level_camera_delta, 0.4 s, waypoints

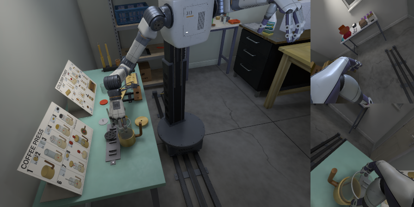R -211 646 647, 0 100 0, 18 0 -98, 70, tips 15 3 124, 24 88 126, 6 89 125, -10 42 56, -22 42 51. L 400 232 637, 0 100 0, -43 0 90, 96, tips 15 12 123, 21 -106 124, 4 -106 125, -13 -107 122, -28 -104 102. Base. Camera 776, -5 63 78, 100 8 0

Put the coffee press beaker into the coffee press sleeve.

R500475500500500500525t500488499i499512500m500512500r501498505l501497504 L500500500 B500500500
